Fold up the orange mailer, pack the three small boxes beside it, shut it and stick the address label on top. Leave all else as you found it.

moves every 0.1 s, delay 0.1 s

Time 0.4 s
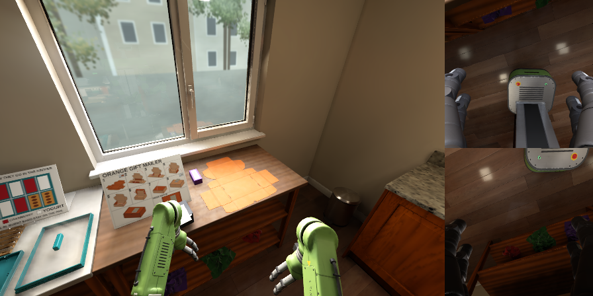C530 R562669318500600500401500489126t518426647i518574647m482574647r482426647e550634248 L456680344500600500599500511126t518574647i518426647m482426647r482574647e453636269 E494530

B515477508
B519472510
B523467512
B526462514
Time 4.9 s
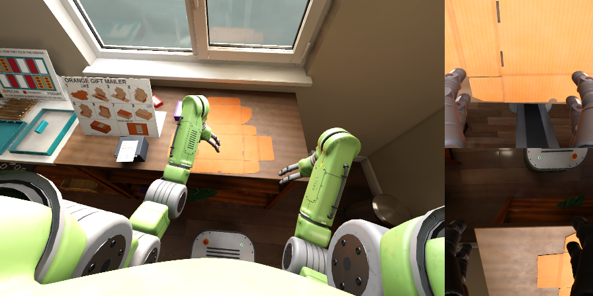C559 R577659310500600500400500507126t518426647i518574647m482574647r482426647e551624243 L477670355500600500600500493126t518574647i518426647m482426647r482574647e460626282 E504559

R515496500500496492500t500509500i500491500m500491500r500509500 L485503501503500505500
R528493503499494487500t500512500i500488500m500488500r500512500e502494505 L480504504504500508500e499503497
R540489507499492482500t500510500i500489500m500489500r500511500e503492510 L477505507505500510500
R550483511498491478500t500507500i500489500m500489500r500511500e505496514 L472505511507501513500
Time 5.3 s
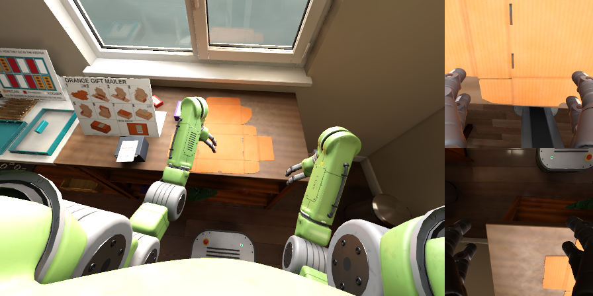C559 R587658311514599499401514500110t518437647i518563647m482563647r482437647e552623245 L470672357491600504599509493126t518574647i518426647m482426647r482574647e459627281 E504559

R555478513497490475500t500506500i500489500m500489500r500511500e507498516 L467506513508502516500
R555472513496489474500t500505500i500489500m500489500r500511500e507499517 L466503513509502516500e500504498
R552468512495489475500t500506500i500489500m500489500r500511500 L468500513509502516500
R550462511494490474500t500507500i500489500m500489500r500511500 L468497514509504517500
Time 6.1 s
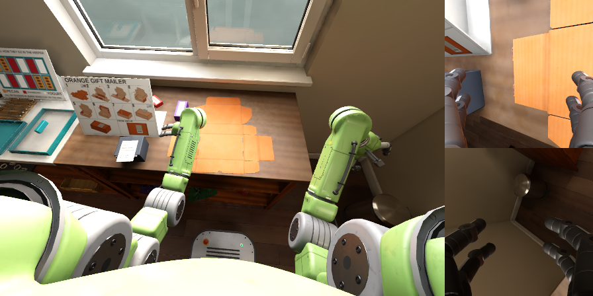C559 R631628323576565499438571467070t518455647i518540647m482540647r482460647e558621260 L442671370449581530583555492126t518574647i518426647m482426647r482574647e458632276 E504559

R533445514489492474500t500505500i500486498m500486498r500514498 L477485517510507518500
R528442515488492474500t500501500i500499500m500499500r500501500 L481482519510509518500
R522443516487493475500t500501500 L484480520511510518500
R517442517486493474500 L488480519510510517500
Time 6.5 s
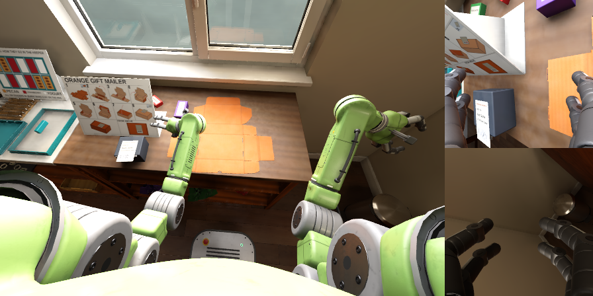C559 R645604329594534500471581449057t518461647i518534647m482534647r482466647e561619267 L432664379435561546566575493126t518574647i518426647m482426647r482574647e457634274 E504559

R513440518486493474500 L493481518509510516500
R507440520485494474500 L498479518509512516500
R502441522484495475500 L501478519509513516500
R497442525483495475500 L505479519508513515500
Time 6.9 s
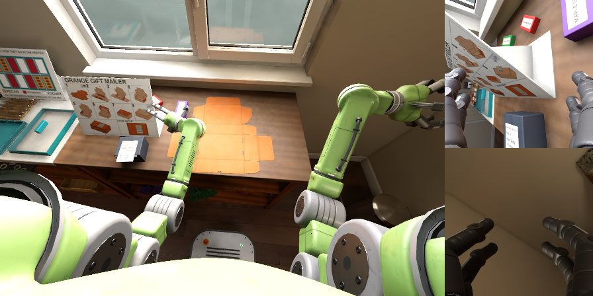C559 R650578338600499505504571430060t518462647i518538647m482538647r482462647e563616273 L430655388432537564545589495126t518574647i518426647m482426647r482574647e457636272 E504559

R492443527482495474500 L508479518507513514500
R486447530481495474500 L513479518507514514500
R481450532481496474500 L516479518507515514500
R475453535480496474500 L519481517506515514500
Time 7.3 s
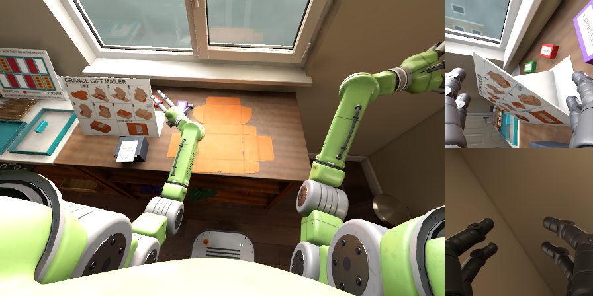C559 R646554351593466516530544415060t518462647i518538647m482538647r482462647e565613279 L435645397441517579524597498126t518574647i518426647m482426647r482574647e457637271 E504559

R471458538479496474500 L521483515505515513500
R468464540479496474500 L525484515504516513500
R464470541479496474500 L529485515504518513500
R459478544479496474500 L531486514503518513500
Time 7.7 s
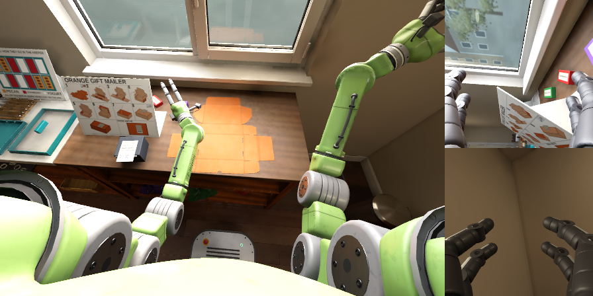C559 R633537369574442534543503410060t518462647i518538647m482538647r482462647e565610284 L445638405458501591504600501126t518574647i518426647m482426647r482574647e457637272 E504559

R456484547478497473500 L532489512502517513500
R456491545478497475500 L532491510502517512500
R457497542480496477500 L531494508501517511500
R454504541480496476500 L533495507500517512500
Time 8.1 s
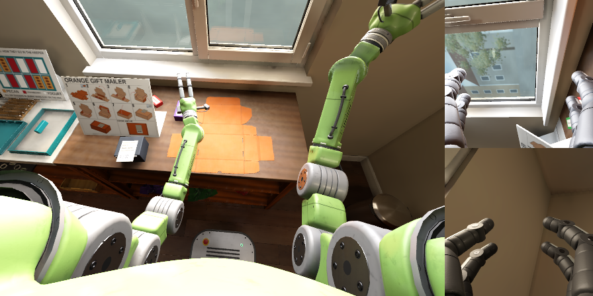C559 R614531389550433556539460417060t518462647i518538647m482538647r482462647e564608288 L460634410483493598486599505126t518574647i518426647m482426647r482574647e457637273 E504559

R452510542479496475500 L536496507500518513500
R452516540479496476500 L534499505499517513500
R454521537480496477500 L532501504498516512500
R455526534480496477500 L532504503497516513500
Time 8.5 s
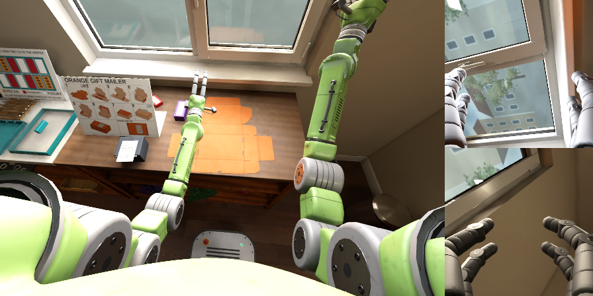C559 R594536407524440576522427436060t518462647i518538647m482538647r482462647e563609293 L476633413508493599469595509126t518574647i518426647m482426647r482574647e457633275 E504559

R455530532481495478500 L532505502496516514500
R459531526483495480500 L527506500496515512500
R464529520485495483500 L521505500496512510500
R474522513489497487500e498501504 L514504499497508508500e501478510
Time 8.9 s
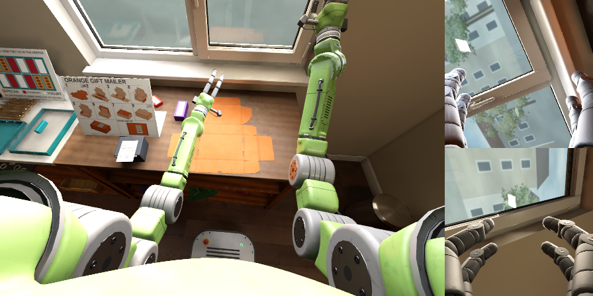C559 R576550421503457590500410457060t518462647i518538647m482538647r482462647e561612297 L490636414530502595454588513126t518574647i518426647m482426647r482574647e458624279 E504559

R484513507493498492500 L509503498498506505500
R492505502 L504501498498503503500
R498502499498499499500 L501500499499501501500
hold
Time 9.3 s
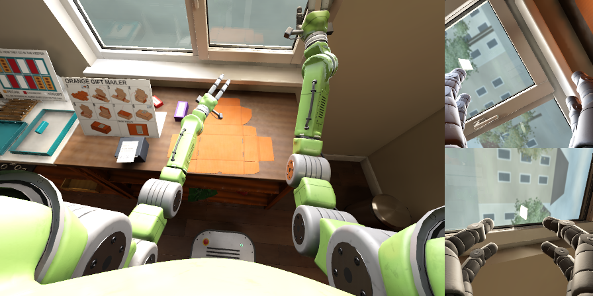C559 R570556424497465594492407465060t518462647i518538647m482538647r482462647e560613297 L493638414536507593449585513126t518574647i518426647m482426647r482574647e458620281 E504559

hold
R499499499
hold
R498498498 L499498498
hold
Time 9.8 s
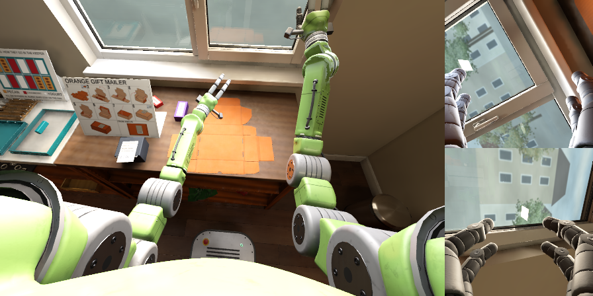C559 R570556424497466594492406466060t518462647i518538647m482538647r482462647e560613297 L493638414537507593449585513126t518574647i518426647m482426647r482574647e458620281 E504559

hold
hold
hold
R493503500498500497500 L503497497500503502500
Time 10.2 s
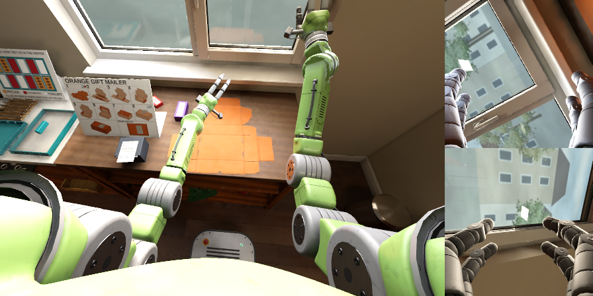C559 R570556424497466594492406466060t518462647i518538647m482538647r482462647e560613297 L493638414537507593449585513126t518574647i518426647m482426647r482574647e458620281 E504559

R485509502494499494500 L508495495501506504500
R479520506491498490500 L516496494501510506500
R476532510488497486500 L522499494500514509500
R471543512484496482500 L526503494498517513500
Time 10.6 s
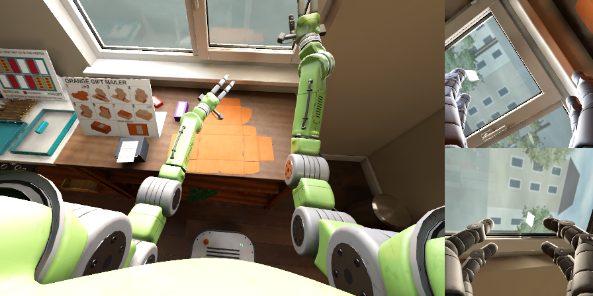C559 R561565427490479597478405477060t518462647i518538647m482538647r482462647e558613298 L500638412548510587444580522126t518574647i518426647m482426647r482574647e458618282 E504559

R468551512482495480500 L526507493496518516500
R469554508482494479500 L520512492494516517500
R470553504482493480500 L512514493493514517500e502486516
R472554499482493479500e496498504 L504515494492511517500e501488516
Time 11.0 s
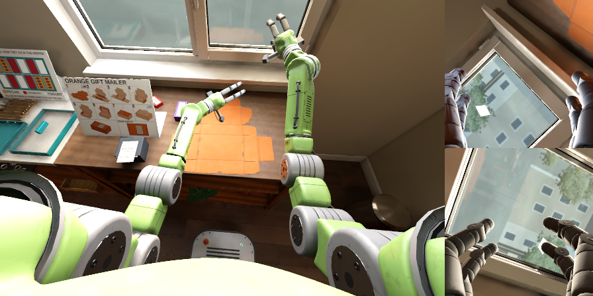C559 R548589431480509598451413499060t518462647i518538647m482538647r482462647e555613298 L510643409562530572432567531126t518574647i518426647m482426647r482574647e459611288 E504559

R472556495482492478500 L497516495491509519500e501490516
R473558490481490478500 L488516497490506521500e501491515
R475559486481489478500 L481517498489503522500e502493515
R479556483481489478500 L475514500490500522500e502491515
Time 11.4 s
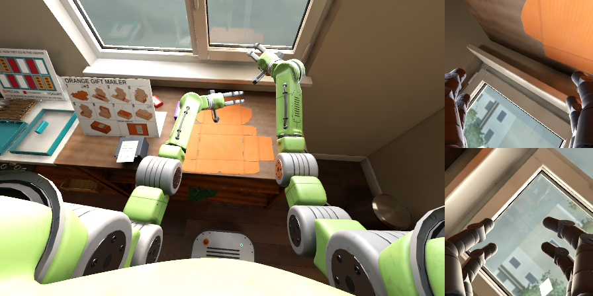C559 R536615428476542588424435510060t518462647i518538647m482538647r482462647e551613299 L505651408556557560418549529126t518574647i518426647m482426647r482574647e459607293 E504559

R482554480482488479500e495497504 L469511501490498521500e502488515
R484553475481487478500 L463505502490495521500e502489514
R486555470480486477500 L460502501491493522500e502490514
R489547470482487479500 L462498501492492520500
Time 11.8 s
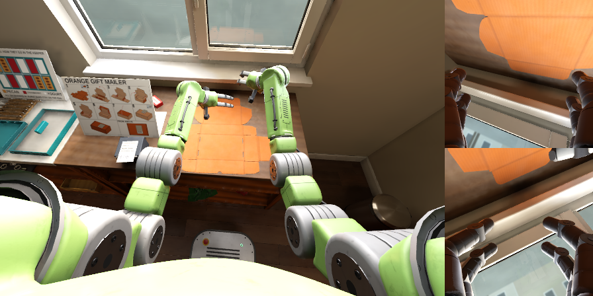C559 R529641417480571568406467508060t518462647i518538647m482538647r482462647e547613299 L489656408531579553405524519126t518574647i518426647m482426647r482574647e459604298 E504559

R494538472484488482500 L467495500494492516500
R497527478488491487500 L477496499496494511500e502498507
R499516485492494492500 L486497499498496507500e501503506
R499508492496497496500 L494497499
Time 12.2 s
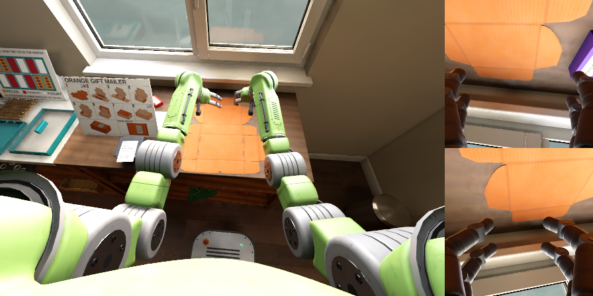C559 R528653407488585551401488498060t518462647i518538647m482538647r482462647e544613299 L478653409511586549401508509126t518574647i518426647m482426647r482574647e460600301 E504559

hold
hold
hold
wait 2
R502499498 L501500499
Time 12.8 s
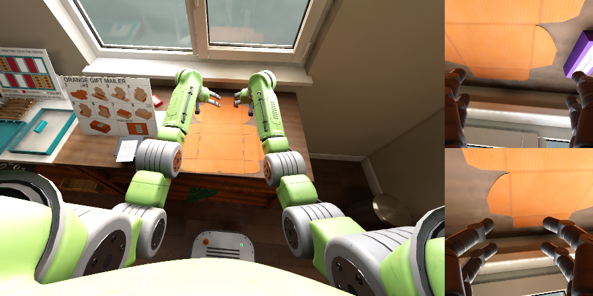C559 R528653407489586551401489497060t518462647i518538647m482538647r482462647e544612299 L477653409511586549401507508126t518574647i518426647m482426647r482574647e460600301 E504559

hold
Re500489502
R500499499e500489502 Le500500502
hold
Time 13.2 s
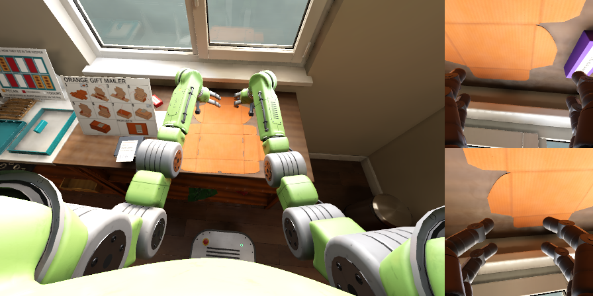C559 R528654407489586550401489498060t518462647i518538647m482538647r482462647e544612299 L477654409511586549401507508126t518574647i518426647m482426647r482574647e460601301 E504559

R500500499e499496503 L500500498e501500503
R500505498e499505503 L500505498e501505503
R500510499500500500500e500510503 L500511499e501511502
R500519499e500515502 L500519499e501516502
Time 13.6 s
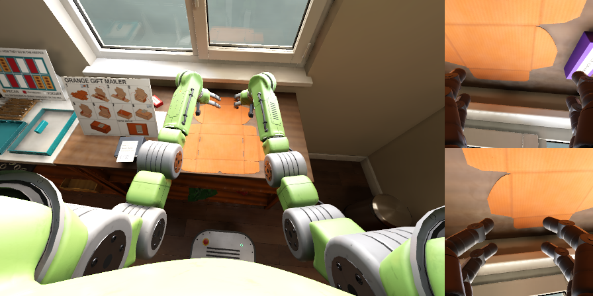C559 R528655407489586550401489498060t518462647i518538647m482538647r482462647e544612299 L477655409511586549401507508126t518574647i518426647m482426647r482574647e460602301 E504559

R500520499e500516502 L500520499e501517502
R500517499e500515502 L500517499e501516502
R500514498e500514502 L500514498e501515502
R500513498e500514502 L500513498e501514502
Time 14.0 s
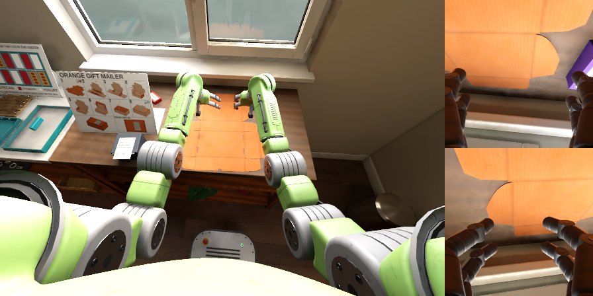C559 R528656407489586550401489498060t518462647i518538647m482538647r482462647e544612298 L477656408511586549401507508126t518574647i518426647m482426647r482574647e460602300 E504559

R500514498e500514502 L500514498e501514503
R500513499e500513503 L500514499e501514503
R501513499e500513503 L500513499e501514503
R501513499e499514503 L500513499e501514503
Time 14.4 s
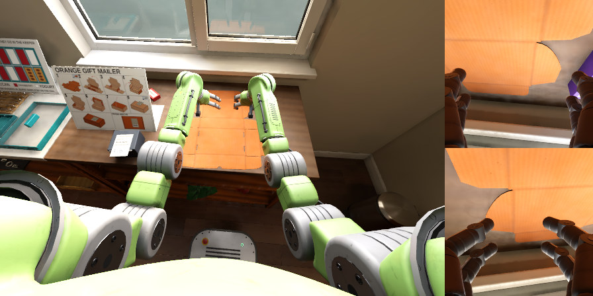C559 R528656407489586550401489498060t518462647i518538647m482538647r482462647e544612299 L477656409511586549401507508126t518574647i518426647m482426647r482574647e460602301 E504559

R500512499e500514502 L500512499e501514502
R500506499e499511503 L500507499e501511503
Re500505504
L501498498
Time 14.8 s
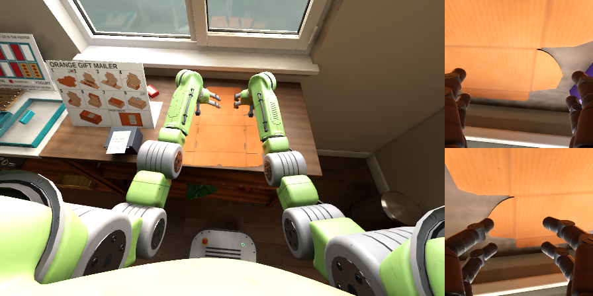C559 R528654407489586550401489498060t518462647i518538647m482538647r482462647e544612299 L477654409511586549401507508126t518574647i518426647m482426647r482574647e460602301 E504559

hold
hold
R502511503 L501510504
R503521508 L502520509
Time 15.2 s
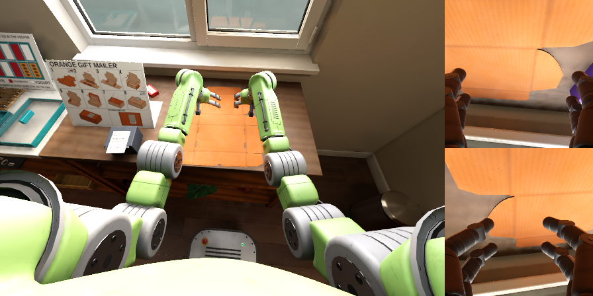C559 R528656408489586550401489498060t518462647i518538647m482538647r482462647e544612300 L478656410511586549401507508126t518574647i518426647m482426647r482574647e460602302 E504559

R504525510 L503523511
R503522510500499500500 L503521509
R502516505 L502516504501499500500
R501510500 L501511500
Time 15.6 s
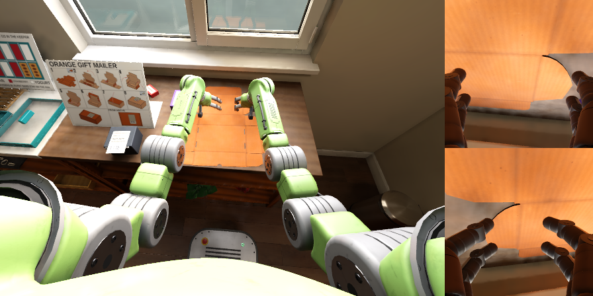C559 R529665411488586550401488497060t518462647i518538647m482538647r482462647e545611303 L479665413510587549401507508126t518574647i518426647m482426647r482574647e461603305 E504559

R501508497 L500507497
R500508496 L500506497
R500505497 L500504498
L500502499
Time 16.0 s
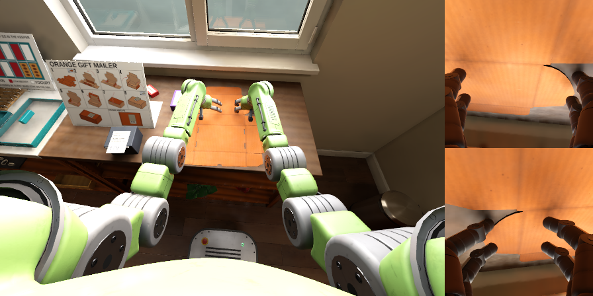C559 R530668412489586550401489497060t518462647i518538647m482538647r482462647e545612303 L479668413510586550401507508126t518574647i518426647m482426647r482574647e461604306 E504559

hold
Rt501500500
R500504497 L500501498
R500503493 L500500494
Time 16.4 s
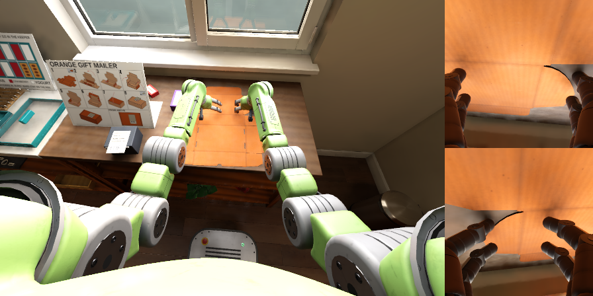C559 R530668412489586550401489497060t518462647i518538647m482538647r482462647e544612303 L479668413510586550401507507126t518574647i518426647m482426647r482574647e461604306 E504559

R499503487 L499500489
R499503481t501499500 L499499484
R499502476499501500500 L499499480
R499502470 L500499474500501499500
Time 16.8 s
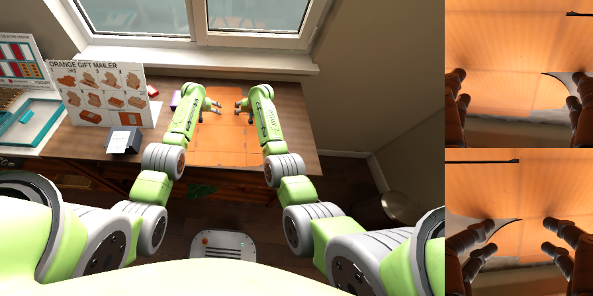C559 R530668405490586550401490497060t518463646i518538647m482538647r482462647e545616296 L478668407510586550401507508126t518574646i518426647m482426647r482574647e460607299 E504559

R499502465500502501500t501499500 L500500468t501499500
R498502462 L500500465500502500500
R498503461499501501500 L499500464
R499503462499501501500 L499500465
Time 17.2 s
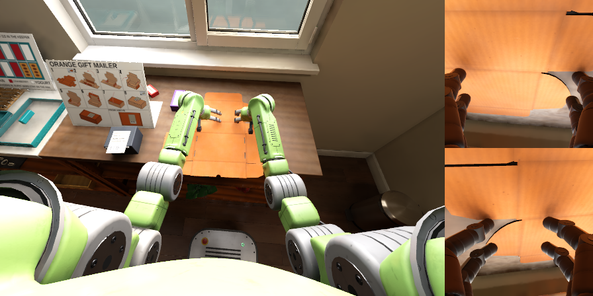C559 R529668390490586551401489499060t519462646i518538647m482538647r482462647e545624282 L478668393511586550401507510126t519574646i518426647m482426647r482574647e459612286 E504559

R499503462499502500500 L499500466499501500500
R499503464 L500500467499502499500
R499503468499501501500 L500500471t500500501
R499502480 L499500482
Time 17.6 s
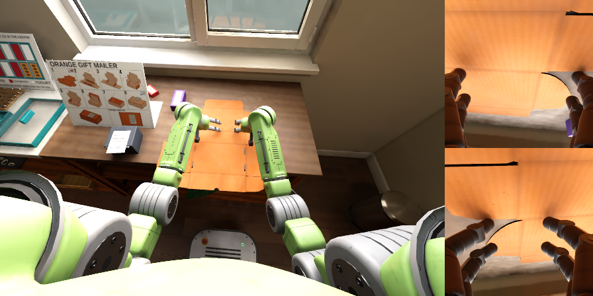C559 R529668376491586551401489501060t519462646i518538647m482538647r482462647e546629269 L478668380512586549401508512126t519574646i518426647m482426647r482574647e457614273 E504559

L500500494500500500500
hold
R500503499
Rt500499501
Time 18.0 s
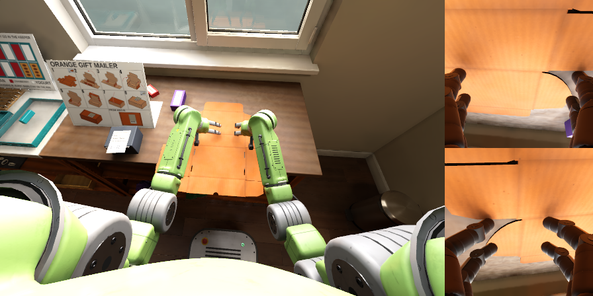C559 R529668375491586551401489501060t519462646i518538647m482538647r482462647e547629268 L478668379512586549401507512126t519574647i518426647m482426647r482574647e457615272 E504559

Lt500499500
R503499500500499502500t500505501i500494500m500494500r500506500 L501494496499500500500
R507494502500498505500t500511500i500488500m500488500r500512500 L502482491498499500500t500499499
R512487504500496507500t500512500i500488500m500488500r500512500 L507480480495498501500t500500499e502499494
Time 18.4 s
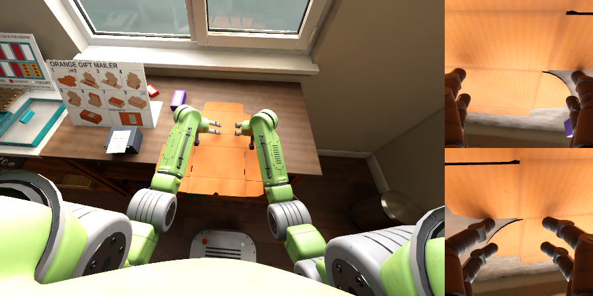C559 R530667375488586550401486500050t519467647i518533647m482533647r482467647e548629268 L478665377512587548401507511126t518573647i518426647m482426647r482574647e457613271 E504559

R516482505499495508500t500513499i500487499m500487499r500513499 L515491466490497502500e503503492
R519482504497494507500t500513500i500487500m500487500r500513500 L520500457486497503500t500501500e505504493
R519485503494495505500t500504499i500493498m500493498r500507498 L522502454485497503500e505503495
R518490501492496503500t500515494i500477491m500477491r500523491 L521505454484497503500e505503495
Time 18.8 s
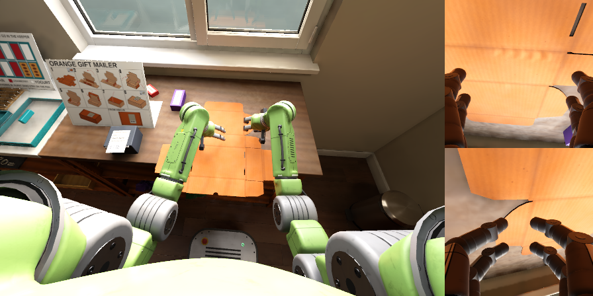C559 R537660377476586544403477493021t519482647i518519647m482519647r482481647e551625274 L485663360507594533400505505126t518574646i518426647m482426647r482574647e458615266 E504559

R517493501491496502500t500503500i500497500m500497500r500503500e505491513 L520505455484496502500e505499497
R517495500489496501500t500508498i500489497m500489497r500511497 L520505455484496502500e505498498
R516495499488496501500t500516493i500478489m500478489r500522489e505489516 L521505455484497503500e506499499
R516494499489497500500t500500501i500500501m500500501r500500501 L519505459486497503500e506500500
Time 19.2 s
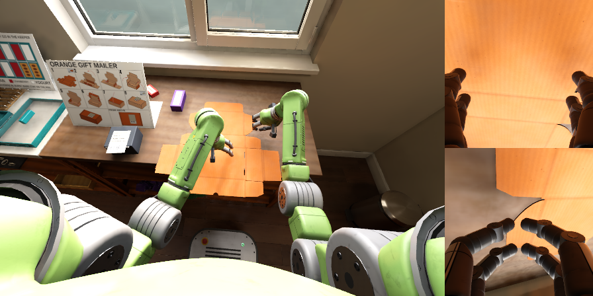C559 R544658377472591530404473491000t519492643i518504642m482506642r482494642e555620283 L494666340502599512400502499126t518574646i518426647m482426647r482574647e460615264 E504559

R516496499489497500500t500493504i500511505m500509504r500491504 L515507466488498502500e504503500
R516493500490497500500m500510504r500490504e505488514 L509508477492499501500e503502501
R516495499490496500500m500506502r500494502 L504511488
R516495500489496501500r500497501 L500512495
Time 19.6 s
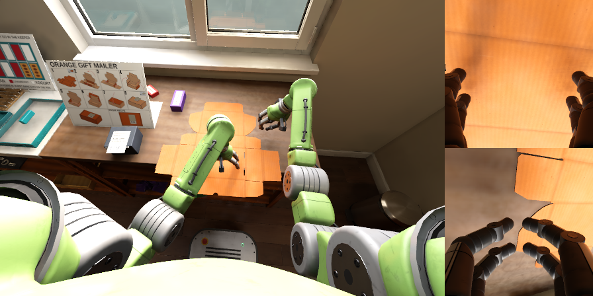C559 R551656376470594514405472491013t519486647i518514646m482514646r482486646e558613292 L498669330499600501400499497126t518574646i518426647m482426647r482574647e461616263 E504559

R515494500489497501500i500501500 L500509499
R511496499492498500500 L500506498503500499500
R505497499 L499504496509500499500
Re501488502 L499504495514500499500
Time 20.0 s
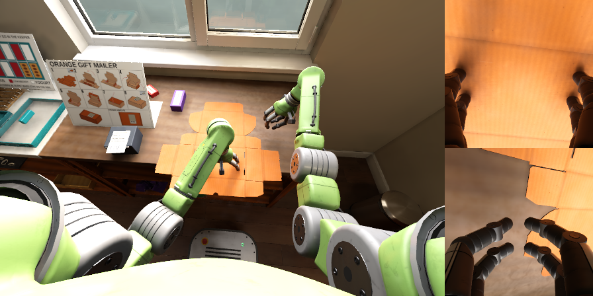C559 R556655376469595502405470491014t519485647i518515646m482514646r482485647e561606299 L499671330500600507400501497126t519575646i518426646m482426647r482575646e459618260 E504559

Re499489501 L499504495516500499500
Re500492501 L499504496517500499500t500498501
R500500500500500500500 L499504496517500499500
R500500500 L499505496517500499500
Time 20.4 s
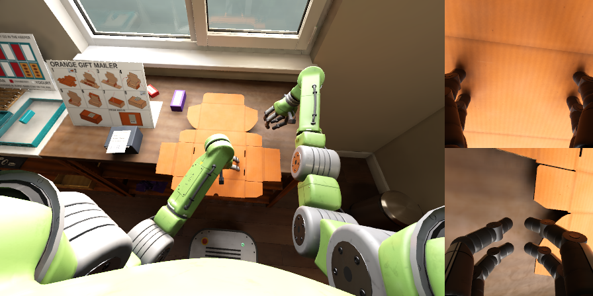C559 R556655376469595502405470491014t519485647i518515646m482514646r482485647e562604300 L499671329502595530400503497126t518575646i518426646m482426647r482575646e453623249 E504559

L499505497516500499500t500498501
L499505497517500499500t500497501r500499500
L499505497517500499500
R496503502500500504500 L499504498513500499500
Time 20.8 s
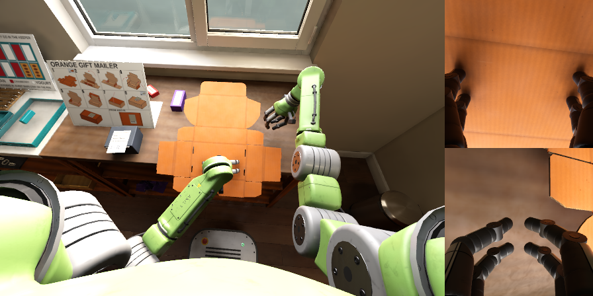C559 R556655377469595502405470491014t519485647i518515646m482514646r482485647e562604300 L499671329503585552400505498126t518575646i518425646m482426646r482574646e444626240 E504559

R488509506500501511500 L499504500507500499500i500501501r500499501
R483514509500501516500 Lr500499501
R482515510501501518500 Lt500497502
R481515510501501519500
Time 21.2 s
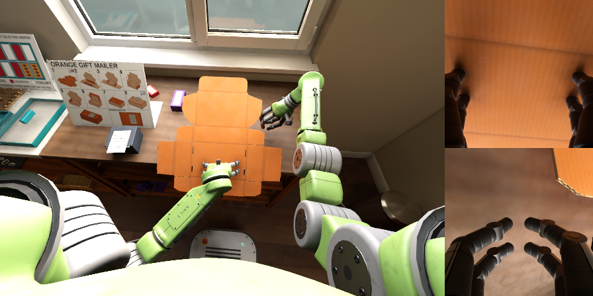C559 R549660380450587502413451492014t519485647i518515646m482514646r482485647e564605303 L498671328504582557400506498126t518574646i518425647m482425646r482574647e442626239 E504559

R480514510502501519500 Li500502501m500501501
R480511506504500518500
R478507500507497516500 Lm500502501
R477503496510494514500 Li500502500
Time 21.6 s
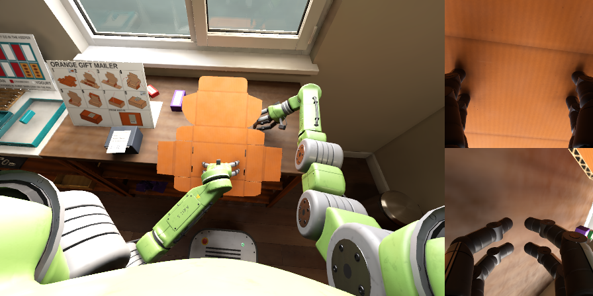C559 R540664382430571505429430488014t519485647i518515646m482514646r482485647e566607305 L498671328504582557400506498126t518574647i518425647m482425647r482574647e442626239 E504559

R476501494512493512500 Lt500497500m500502500
R476499494513492512500
R477500492512492512500
R477500493512492512500 Lr500499500
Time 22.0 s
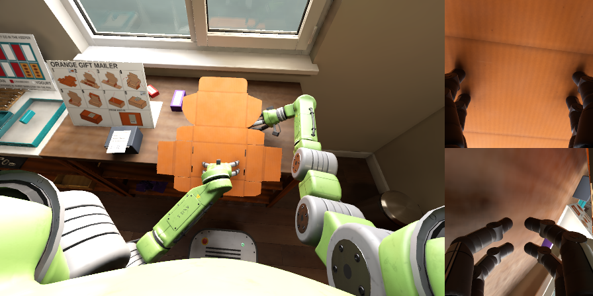C559 R529664379417556508445423467014t519485647i518515646m482514646r482485647e564613301 L499671328504582557400506498126t518574646i518425646m482426646r482574647e442626239 E504559

R477500493512492511500 Li500503501
R482499495509494509500 Lt500497502
R491500497
R497500499501499501500 Li500503502
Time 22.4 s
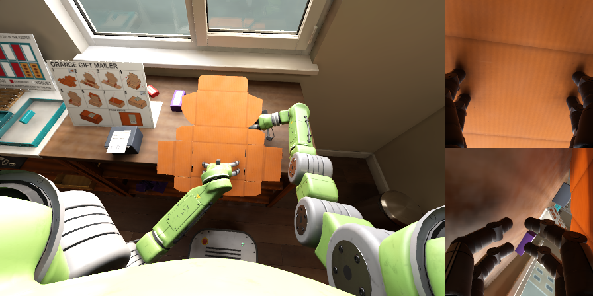C559 R522664377410544507458422453014t519485647i518515646m482514646r482485647e563615300 L499671328504582557400506498126t518574647i518426646m482426646r482574646e442626239 E504559

hold
Lt500496501m500502501
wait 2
R499500501
Lr500498501
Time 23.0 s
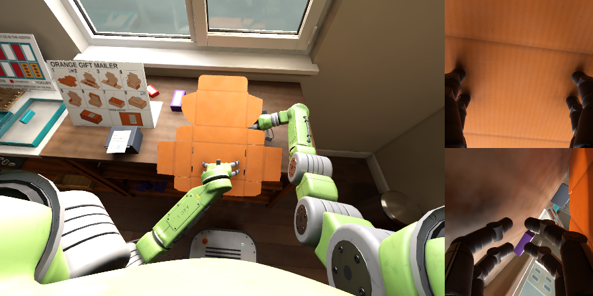C559 R522664377410544506458422453014t519485647i518515646m482514646r482485647e563615301 L499671328504582557400506498126t518574646i518426647m482426646r482574646e442626239 E504559

R500500501
hold
hold
R499498499498501499500 L500504503495500501500
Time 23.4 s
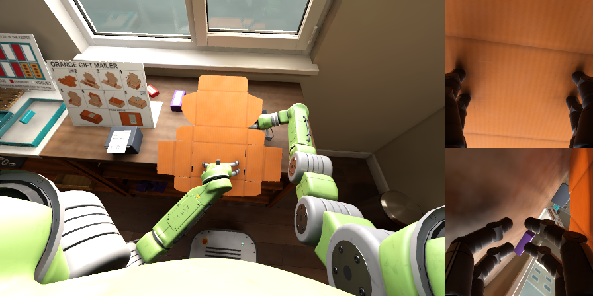C559 R522664377410544506458422453014t519485647i518515646m482514646r482485647e563615301 L499671328504582557400506498126t518574646i518425647m482426646r482574647e442626239 E504559

R499495498497502498500 L500505504490500501500
R500494498496502498500 L500505505487500501500m500502502
R500495498496502498500 L500506505486500501500t500497502i500504501
R499498498495502497500 L500507505486499502500
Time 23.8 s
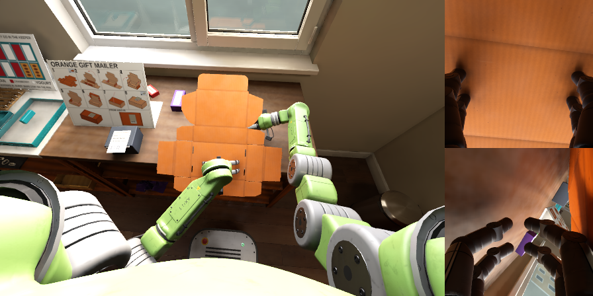C559 R522662377412546507455421457013t519485647i518514646m482514646r482485647e562616299 L499671329504589545400505498126t519572647i518427647m482426647r482575646e448625244 E504559

R499501498495502497500 L500509505485499503500i500501500
R499502499496502497500 L500510505484499503500t500502499i500497499
R500503498496503496500i500503501 L500511505484499503500t500503498m500503500
R499503495496502496500 L500512505484499504500
